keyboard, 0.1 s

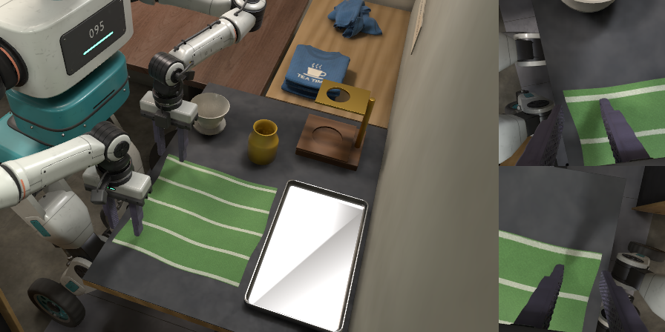R -203 930 678, 2 100 -1, -95 2 30, 48. L -125 931 914, 2 100 0, 94 -2 -34, 48. Base. Camera 969, 6 72 69, 100 -8 0

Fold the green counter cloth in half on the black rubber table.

R> a1 f1 e1 L> f1 s1
